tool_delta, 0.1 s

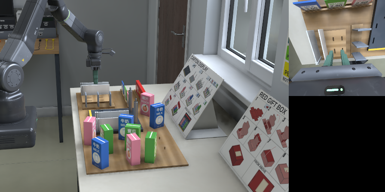R -235 656 1963, 0 100 -1, 20 -1 -98, 24. Base. Camera 1575, 1 35 94, 100 -2 0

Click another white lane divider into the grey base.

R495453509501500500500 B500500500
